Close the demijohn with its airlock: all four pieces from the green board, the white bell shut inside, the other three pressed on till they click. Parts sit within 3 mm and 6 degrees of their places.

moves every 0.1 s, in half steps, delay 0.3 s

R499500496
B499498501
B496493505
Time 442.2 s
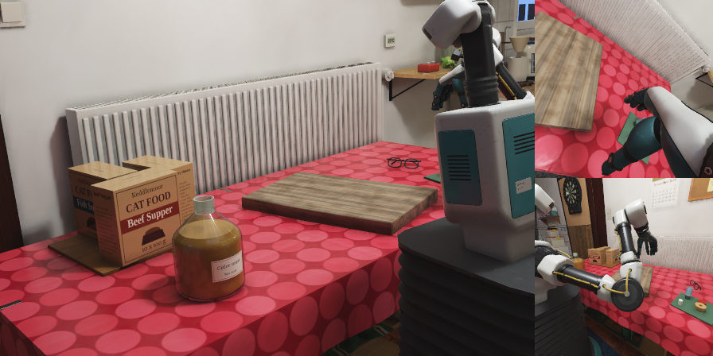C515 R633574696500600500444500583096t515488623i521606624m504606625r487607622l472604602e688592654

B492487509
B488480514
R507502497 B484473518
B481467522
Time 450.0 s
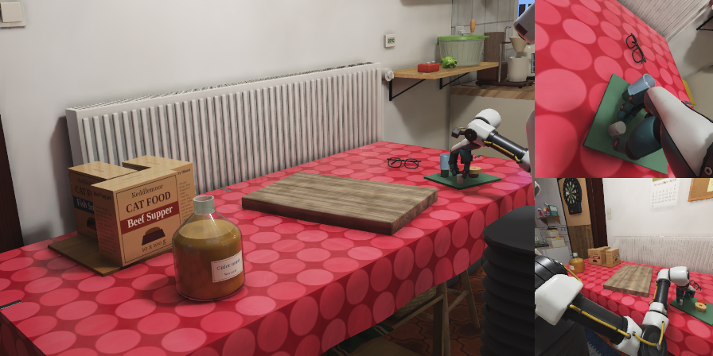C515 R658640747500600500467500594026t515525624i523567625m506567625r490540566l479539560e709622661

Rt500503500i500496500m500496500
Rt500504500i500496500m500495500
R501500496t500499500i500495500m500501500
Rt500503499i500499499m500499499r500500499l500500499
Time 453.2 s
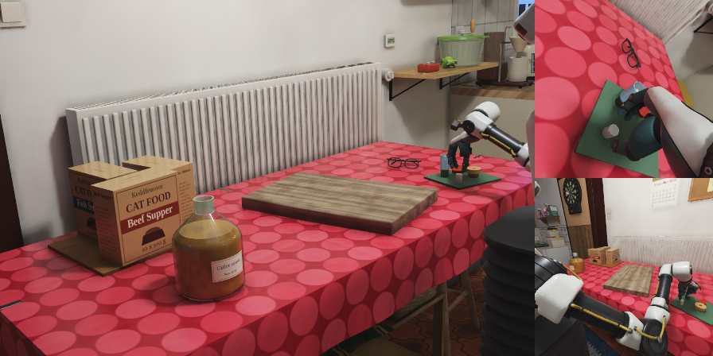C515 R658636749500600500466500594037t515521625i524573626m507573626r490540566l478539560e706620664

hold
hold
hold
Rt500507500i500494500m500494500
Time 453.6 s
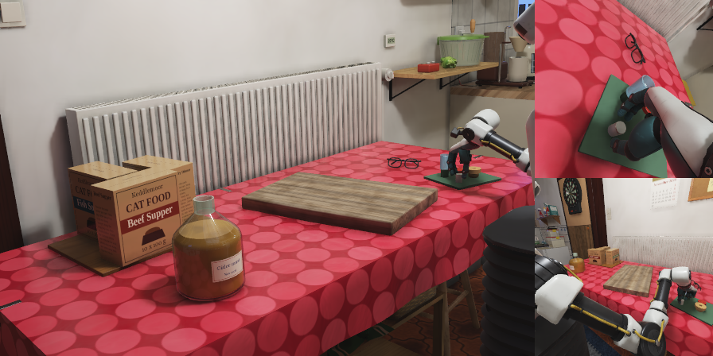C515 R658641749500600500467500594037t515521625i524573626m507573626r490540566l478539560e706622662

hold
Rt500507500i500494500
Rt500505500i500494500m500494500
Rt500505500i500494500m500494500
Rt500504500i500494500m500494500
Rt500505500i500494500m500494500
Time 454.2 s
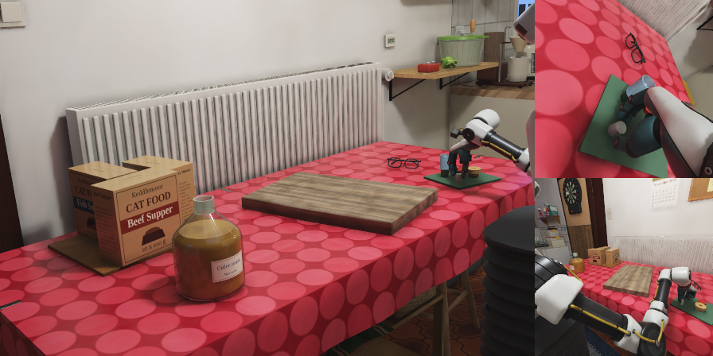C515 R658641749500600500467500594025t515527625i524567626m507567626r490540566l478539560e706622662

Rt500503499i499498499m500498499
Rt501508497i499497498m500497498r500501499l500501499
Rt501512496i499496498m499496497r500500497l501500497
R500494498
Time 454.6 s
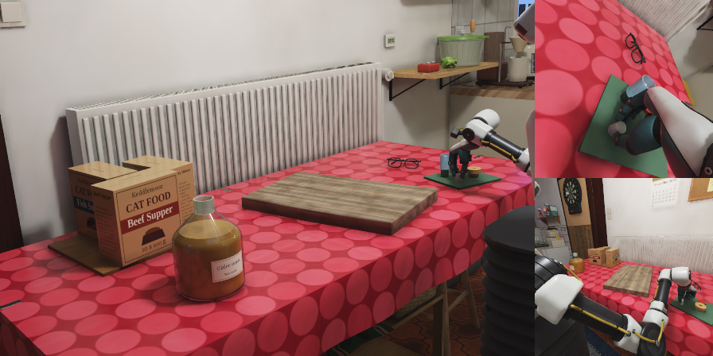C515 R658641749500600500467500594016t515530625i524561626m507562626r490540566l478539560e706622662

R500484498r500500497l501501497
R500466498r500500497l501501497
R500448498r500500497
R500432498
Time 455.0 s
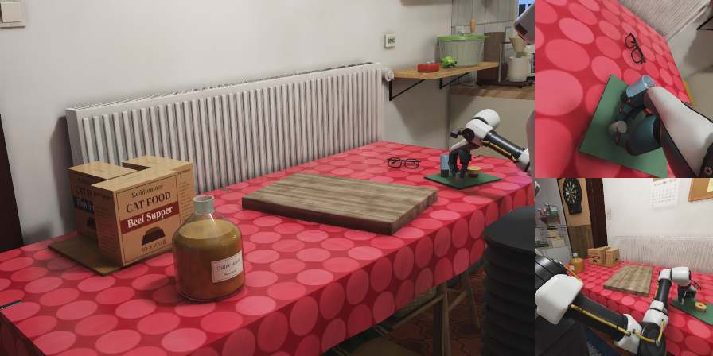C515 R658641749500600500467500594014t515532624i524561625m506561625r490540564l479539557e706622662

R501424496t500509498i499495499r500500497l500500498
R495422503
R491422517
R484440538i499495498r499501498l500501498
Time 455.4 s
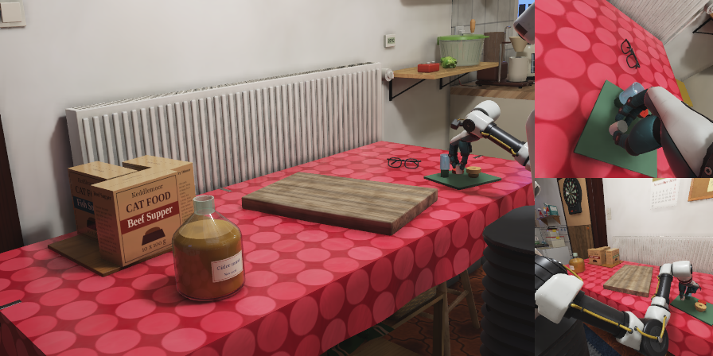C515 R658632749500600500467500594014t515533624i524561625m506561625r491540560l479540555e706619665

R479466557
R476488565
R476500561r500501499l500501499
R480504550
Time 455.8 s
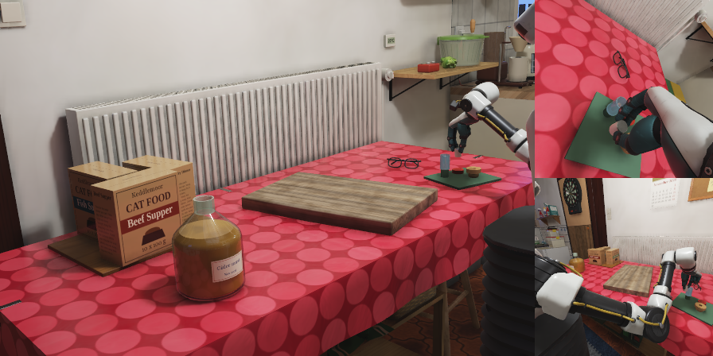C515 R657618753500600500467500594014t515532624i524561626m506561625r490540558l479540553e697613670

R486506536
R490504523r500502499
hold
hold
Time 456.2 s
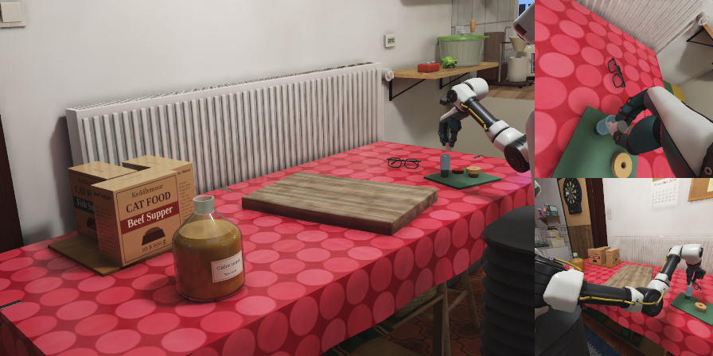C515 R652617765500600499466501594014t515532624i524561625m506561625r490541556l478542551e682605674

hold
hold
hold
R501508496
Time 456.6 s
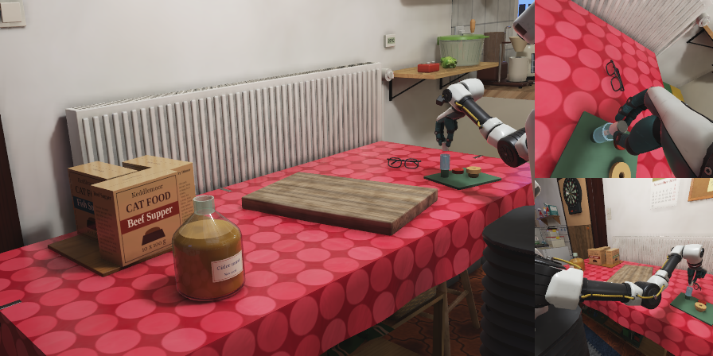C515 R651617768500600500466500594014t515532624i524561625m506561625r490543556l478542551e679603675

R503516494
R503522494
R503520496
R500520498
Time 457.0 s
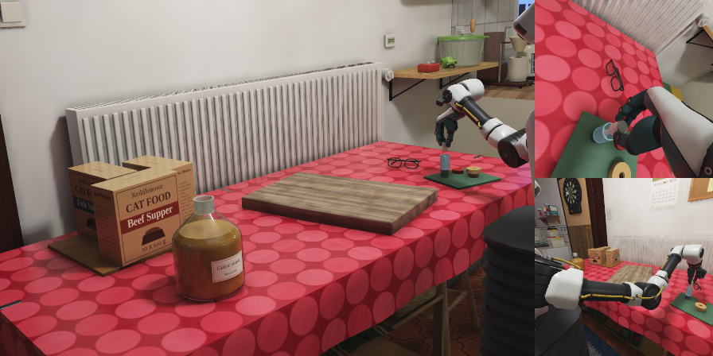C515 R651618768500600500466500594014t515532624i524561625m506561625r490543556l478542551e679603675

R499518496
R499520496
R501518496
R501512496
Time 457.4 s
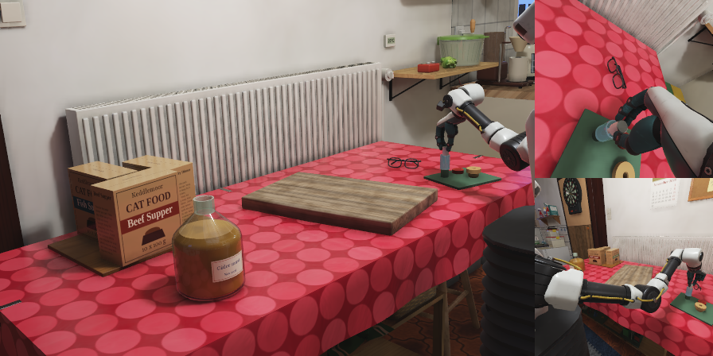C515 R651622768500600500467500594014t515532624i524561625m506561625r490543556l478542551e680605674

hold
hold
hold
R500500498
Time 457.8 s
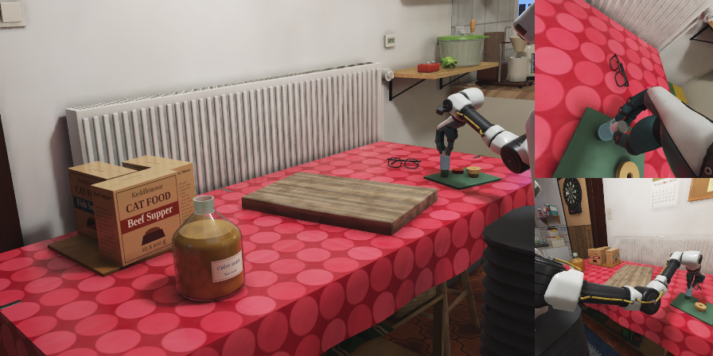C515 R651625768500600500466500594014t515532624i524561625m506561625r490543556l478542551e681607674

Rt500505498i499497499m500498499
Rt500501500i500499500m500499500
Rt500498500i500502500m500502500
Rt500496500i500504500m500504500
Rt500494500i500507500m500507500r500499502l500499501
Rt500494500r500497503l501497503
Rt500497500r500498506l501498505
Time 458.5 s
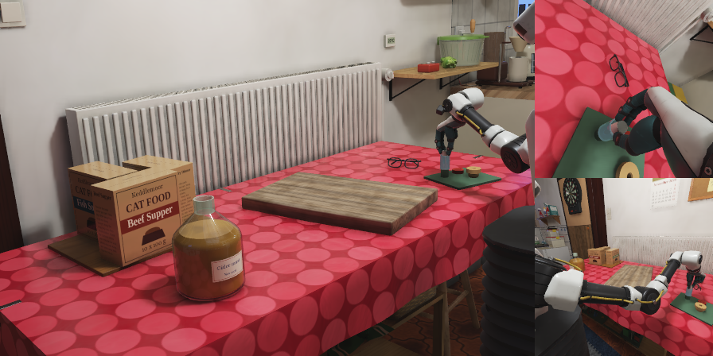C515 R651625768500600500466500594017t515531625i524562625m506563625r490543556l478542551e681607674

Rm501501500r500499504
Ri499500500r500500503l500500502
Rr500500502l500500503
Rr500500502
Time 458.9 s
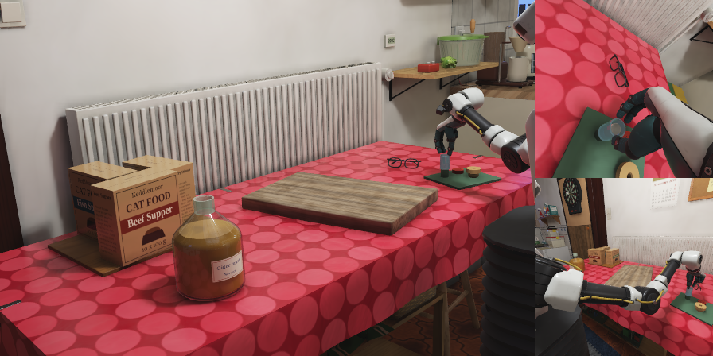C515 R651625768500600500466500594028t515525624i524568625m506569625r490540560l479539555e681607674

Rr500500502l500500503
Rr500500502
R503498496t500494500i500506500m500506500r500500502
R510484502500502500500t500487500i500514500m500513500r500500502
R519472509500506500500
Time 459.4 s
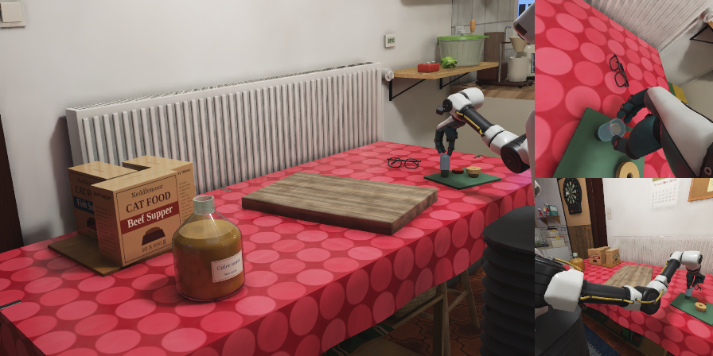C515 R651625768500600500466500594028t515525624i523568625m507569625r490540564l478539558e681607674

R524472514500518500500
R524488512500530500500
R524498514500538500500
R528500516500540500500
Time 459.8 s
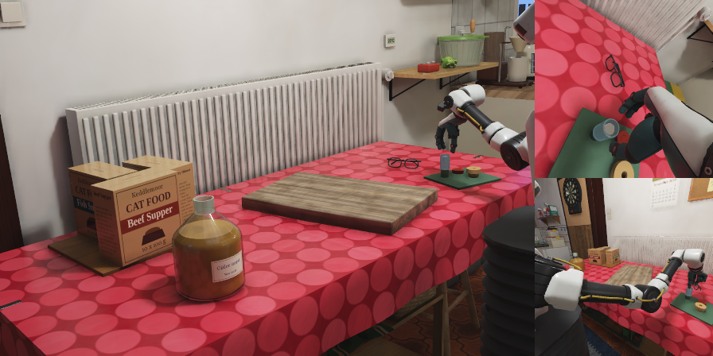C515 R653621770500600500469500595052t514514624i523581625m507581625r490540566l478539559e681605674

R531500519500540498500
R534504517500540498500
R530508515502540498500
R526516512502538500500
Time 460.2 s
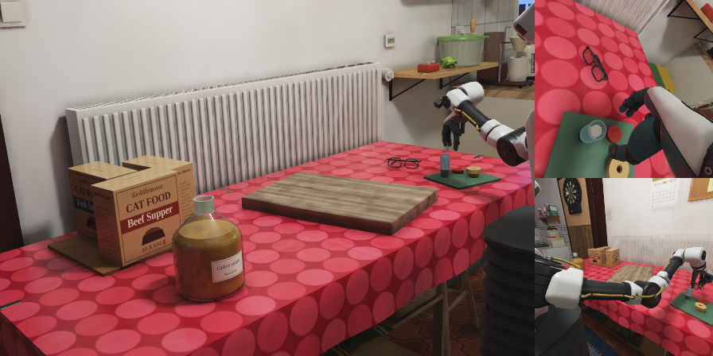C515 R659621773500600499493501600054t515512624i523582625m507582625r490540566l478539559e678602675

R523536512502526500500
R521556509
R515562506
R510550502
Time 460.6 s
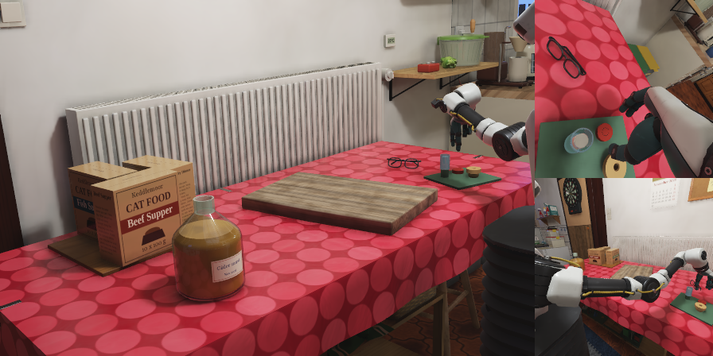C515 R664623777500600500519500598055t515512624i523582625m507582625r490540566l478539559e675598676

R504526499
R501510496
hold
hold
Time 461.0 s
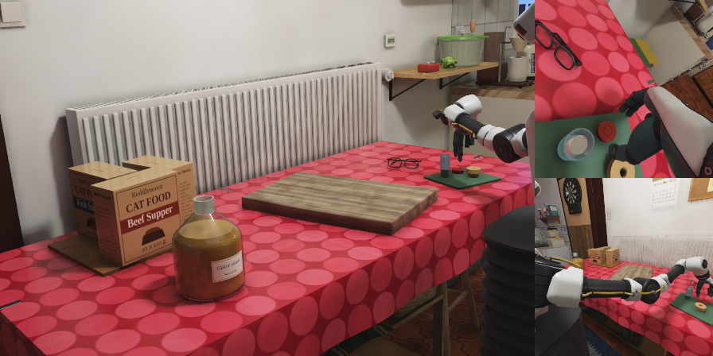C515 R667633779500600500521500598055t515512624i523582625m507582625r490540566l478539559e675599676

hold
hold
R501498494
R501498492
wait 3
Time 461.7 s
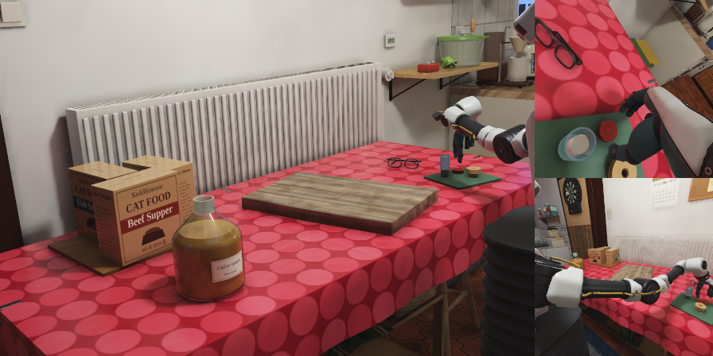C515 R667634779500600500521500598055t515512624i523582625m507582625r490540566l478539559e675600676

R500518500
R500536502
R498550502498500500500
R498548498
R499538496
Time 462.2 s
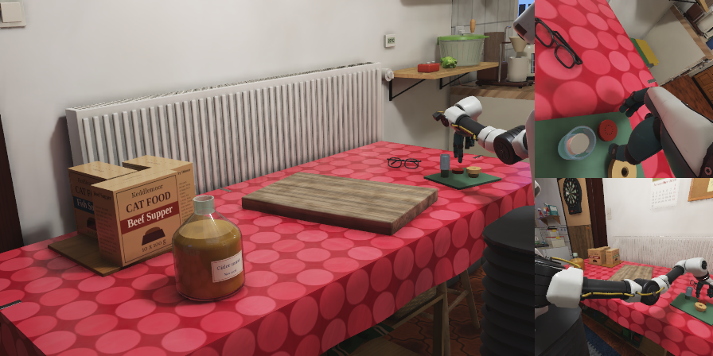C515 R667634779500600500521500598055t515512624i523582625m507582625r490540566l478539559e676600676

R501528494
R501514496
hold
hold
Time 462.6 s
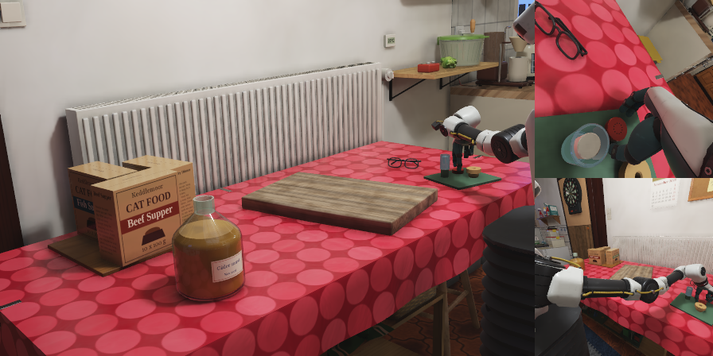C515 R666643779500600499521501598055t515512624i523582625m507582625r490540566l478539559e674600675

hold
Rt500506500i500495500m500495500
hold
Ri500495500m500495500
Rt500504500i500495500m500495500
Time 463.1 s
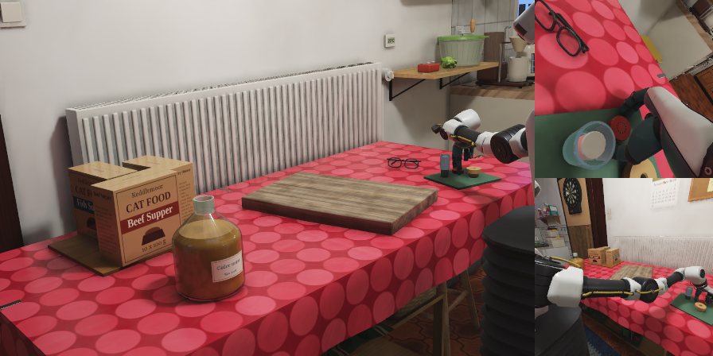C515 R666645779500600499521501598054t515512624i523582625m507582625r490540566l478539559e673600675

Rt500504500i500495500m500495500
Ri500495500m500495500
Rt500504500i500495500m500495500
Rt500499500i500495500m499500500
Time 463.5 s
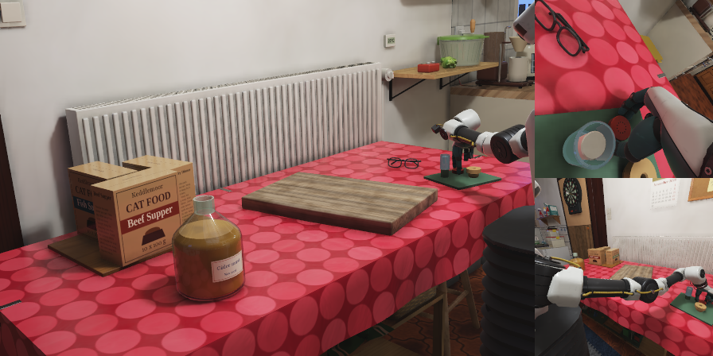C515 R666645779500600499521501598041t515519624i523575625m507575625r490540566l478539559e673600675

Rt501506499i500498499m500498499
Rt502516497i499494499m500494498r500500498l501500498
Rt503526493i499490497m500489496r500500497
Rt502526493i499488497m499488496l501500497
R501498494t502525493i499486497m499487496r500500497
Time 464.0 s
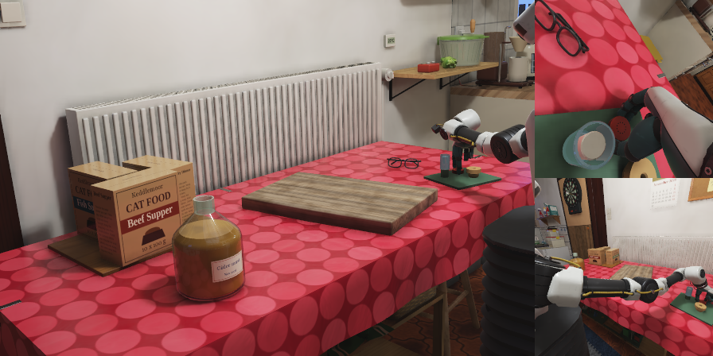C515 R666645779500600499521501598038t515519625i524571626m506572625r490540566l478539559e673600675

R501488494r500500497l500500498
R501476494l500500498
R501456496r500500497l500501498
R501440494
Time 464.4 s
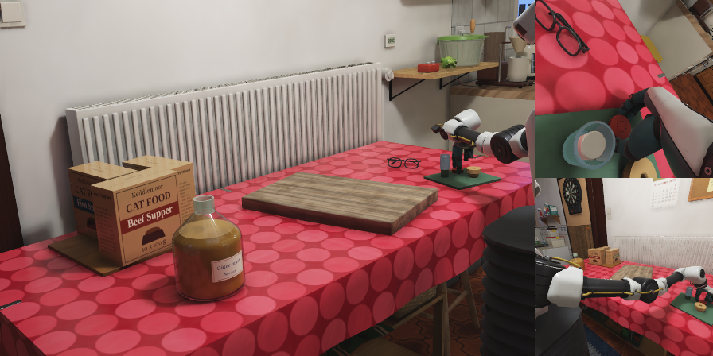C515 R666645779500600499521501598034t515522624i524572625m506571625r490540563l479539556e673600675

R501424494502500500500r500501497l500501498
R499420492
R492418489
R482424483r499501498l500501498
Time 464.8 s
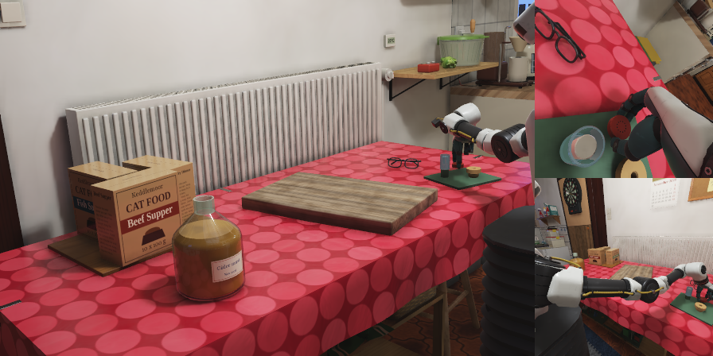C515 R666638779500600499521501598033t515522624i524571625m506570625r490540559l479540554e674599676

R462444470
R448470458
R440492454r500502499
R449502460
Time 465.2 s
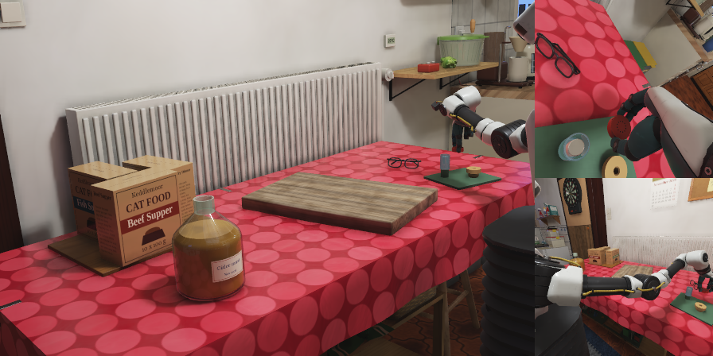C515 R665623778500600500521500598033t515522624i524571625m506570625r490541557l479541552e674596677

R460504470
R473504476500500500500
R484502485
R495502491
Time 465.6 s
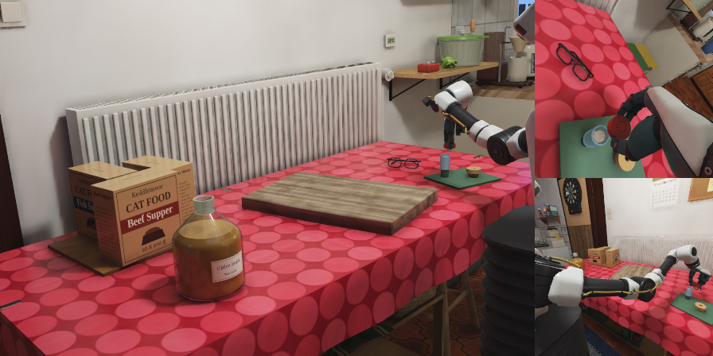C515 R655619771500600500521500598034t515522624i524571625m506570625r490543556l478542551e670601674

hold
hold
hold
hold
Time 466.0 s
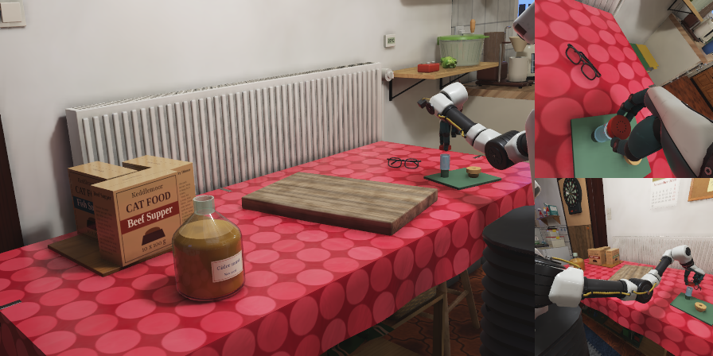C515 R651620768500600500521500598034t515522624i524571625m506570625r490543556l478542551e669603673

Rt502527492i498486496m500488496
R500504498
R500510498502500498500t502528491i498485496m500487496
R500514498
R499514496503500496500
R499512496
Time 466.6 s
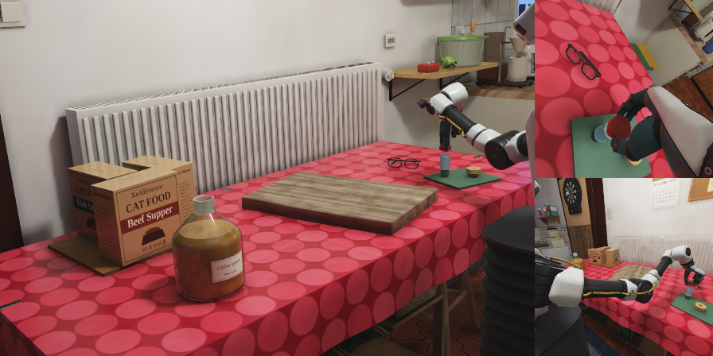C515 R651620768500600500521500598033t515522624i524571625m506570625r490543556l478542551e669603673

R499512496
R501512496
R501514496
R501514496
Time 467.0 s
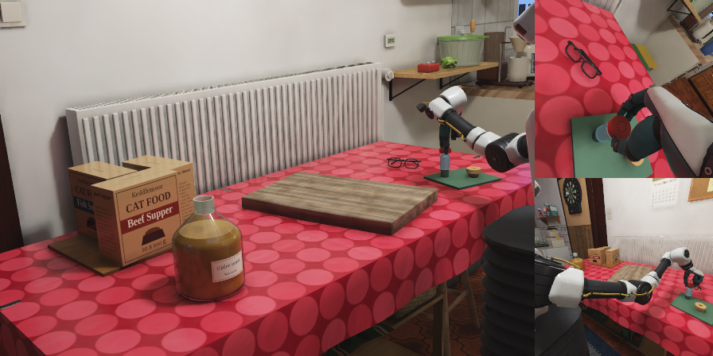C515 R651623768502600501521498598033t515522624i524571625m506570625r490543556l478542551e669605672

R500512498
R500512498
R501512496
R501514496
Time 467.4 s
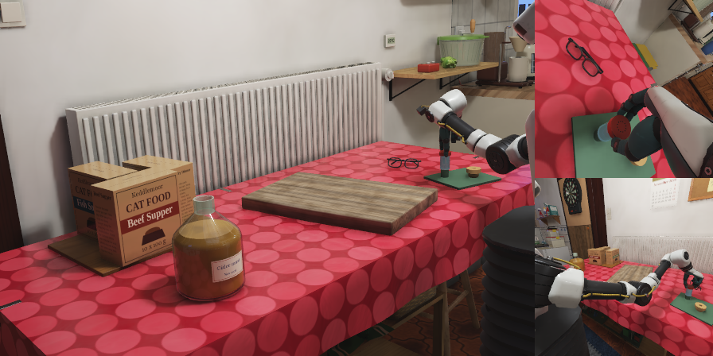C515 R651626768502600501521498598033t515522624i524571625m506570625r490543556l478542551e669606671

R501512496
R501514496
R501518496
hold
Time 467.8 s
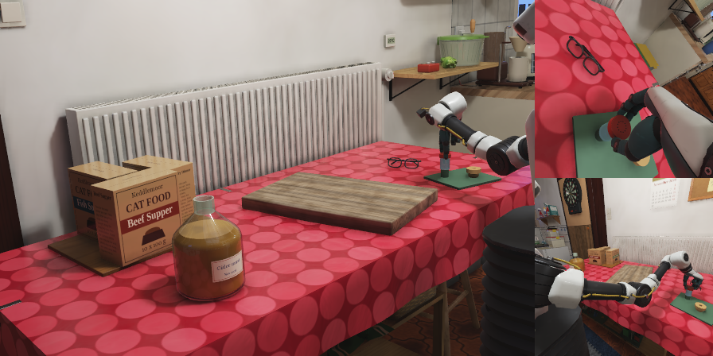C515 R651627768502600502521498598033t514522624i524571625m506570625r490543556l478542551e669607671

hold
hold
R501510496
R501506496
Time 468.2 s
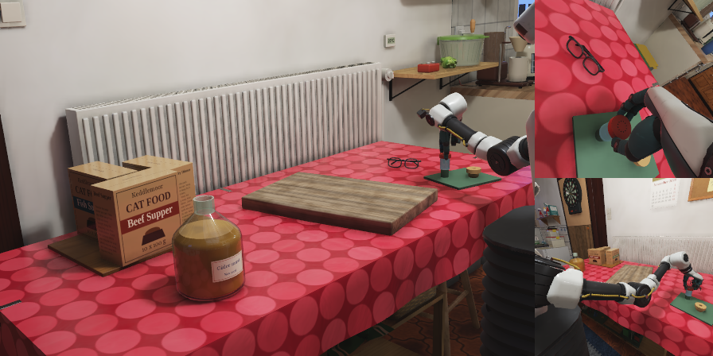C515 R651628768502600502521497598033t514522624i524571625m506570625r490543556l478542551e670608671

hold
R501506496
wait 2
R501494496
R501480496
R501456496498500502500t504528492
R507438495
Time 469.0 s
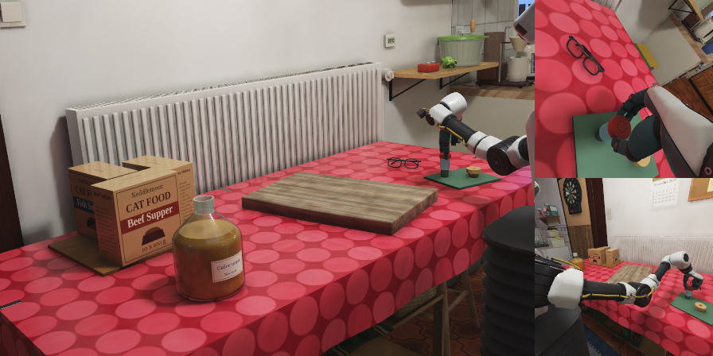C515 R651628769502600502521498598033t514522624i524571625m506570625r490543556l478542551e669607671

R528438490
R555458486498500502500
R577480484
R586498481
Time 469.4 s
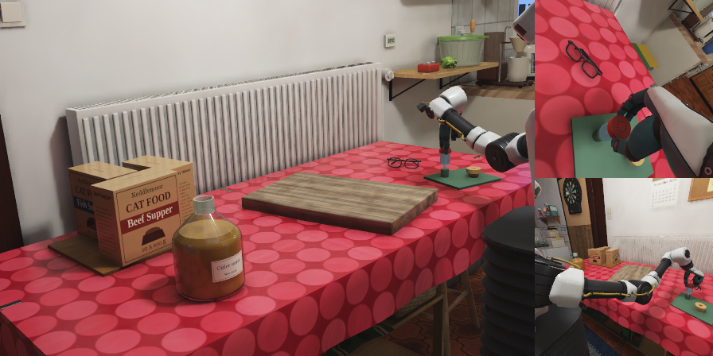C515 R651621768501600501521499598033t515522624i524571625m506570625r490543556l478542551e669604672

R580506480
R568506482
R548504487
R536502489
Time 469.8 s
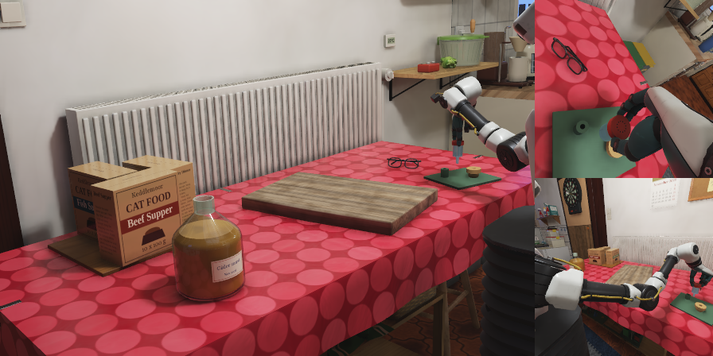C515 R664616766500600500521500598033t515522624i524571625m506570625r490543556l478542551e680606674

R519502493
hold
R501500496
hold
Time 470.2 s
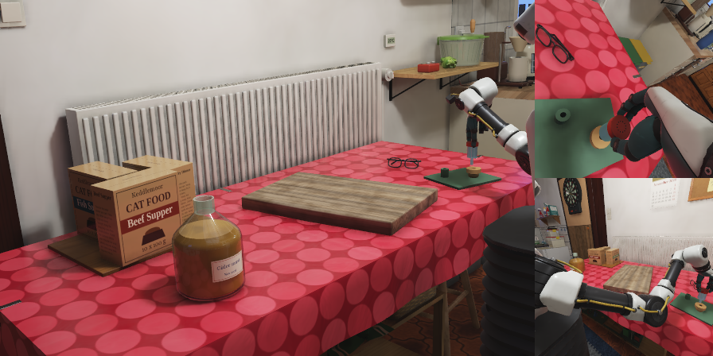C515 R675617764500600500521500598033t515522624i524571625m506570625r490543556l478542551e692609673

hold
Rt503530491i497484496m500486495
R501502496502500498500t503532489i497483495
R501504496505500497500m500485494
R501508496
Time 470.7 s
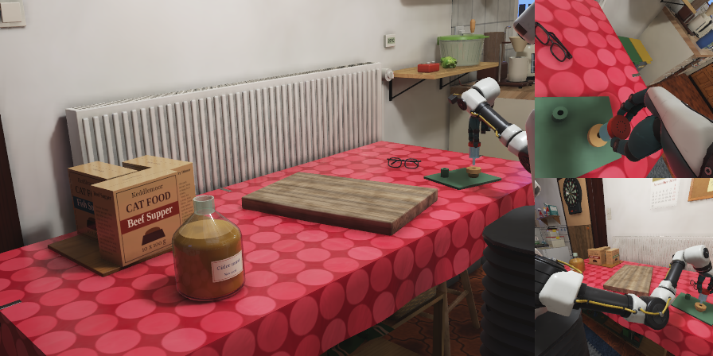C515 R675617763500600499521501598033t515522624i524571625m506570625r490543556l478542551e693609673

R501512496
R501512496
R501512496
R503512496
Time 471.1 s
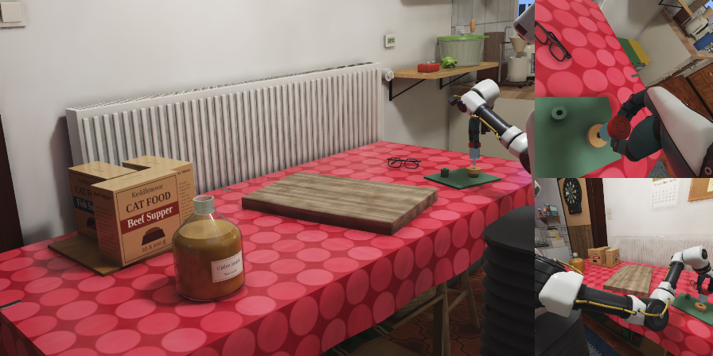C515 R676618763502600501521498598033t515522624i523571625m507570625r490543556l478542551e694610672

R503514496
R500514498
R498512498
R499512496
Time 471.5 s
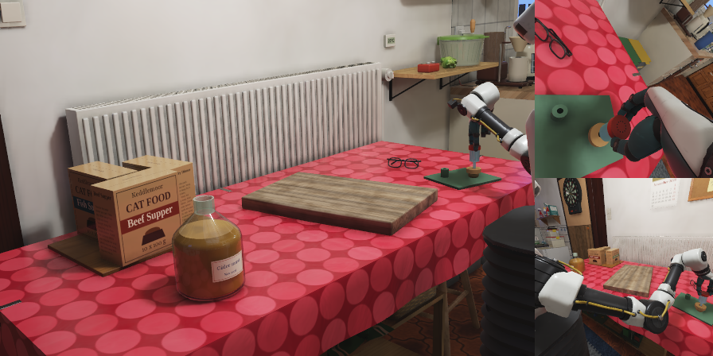C515 R676621763502600501521498598033t515522624i523571625m507570625r490543556l478542551e695611671

R501512496
R501514496
R502514498
R500514498
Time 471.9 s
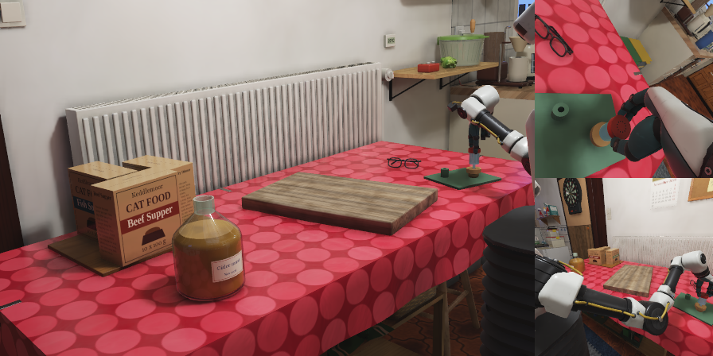C515 R676623763502600501521498598033t515522624i523571625m507570625r490543556l478542551e695612671

R500512498
R501512496
R501512496
R501512496
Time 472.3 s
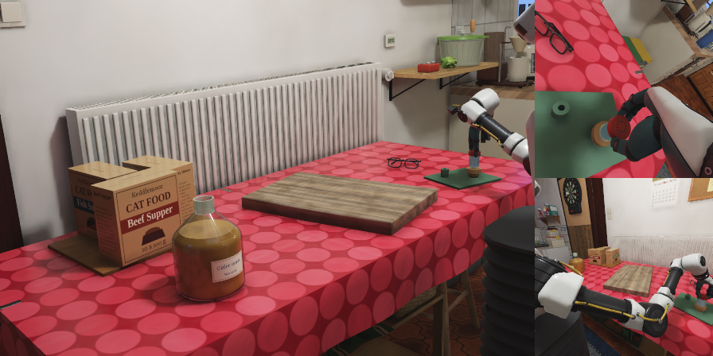C515 R676626763502600501521498598033t515522624i523571625m507570625r490543556l478542551e696613670

R501514496
R501520496
R500522498500500500500
R498522498
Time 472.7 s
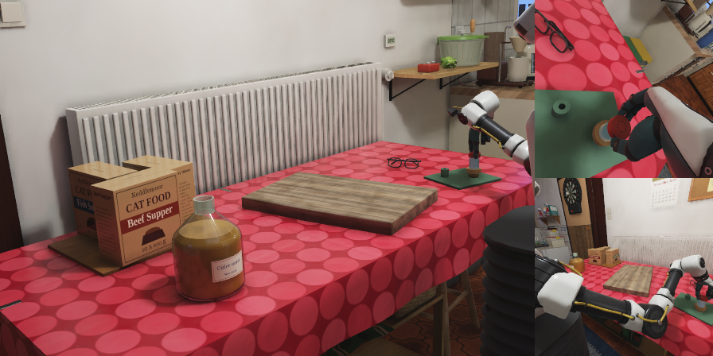C515 R676627763502600502521498598033t515522624i523571625m507570625r490543556l478542551e696614670

hold
hold
hold
R501512496
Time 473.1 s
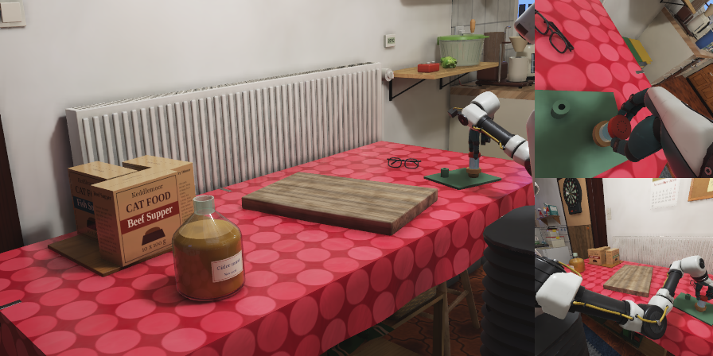C515 R676628763501600503521497598033t515522624i523570625m507569624r490543556l478542551e697614669

R501506496
R501506496
hold
hold
R499508494t503534488
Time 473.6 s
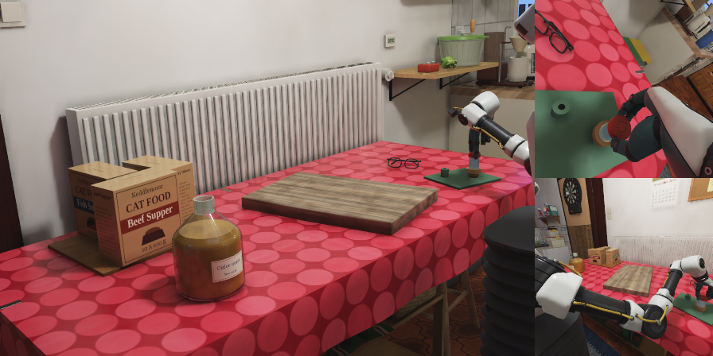C515 R676627764501600502521497598033t515522624i523570625m507569624r490543556l478542551e696614670

R497510493t503535488i499483495
R497514493m499485495
R497518495
R499522496
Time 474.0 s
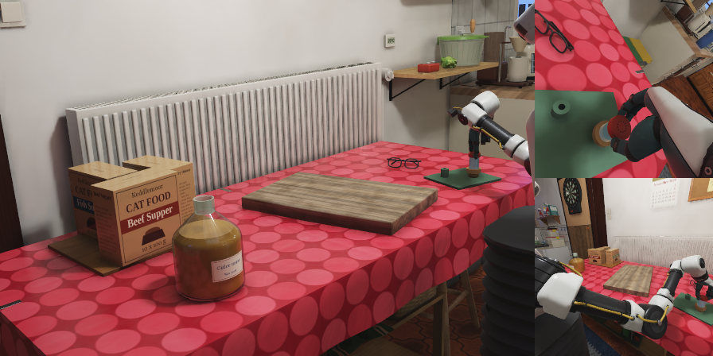C515 R676627763501600502521497598033t515522624i523570625m507569624r490543556l478542551e697614670

R499522496
hold
hold
R499524496
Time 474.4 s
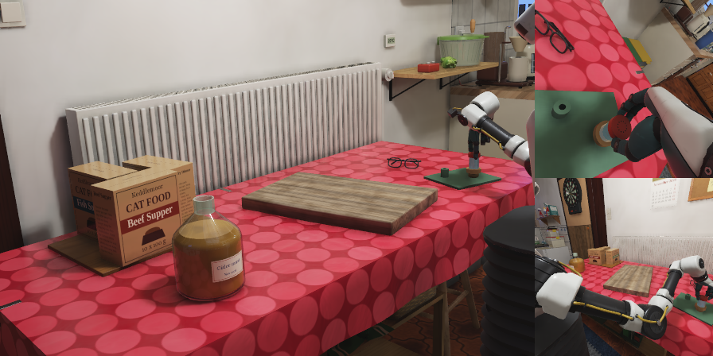C515 R676628763502600503521497598033t514522624i524570625m506570624r490543556l478542551e697615669

R499528494
R499528494
hold
hold
R499498496
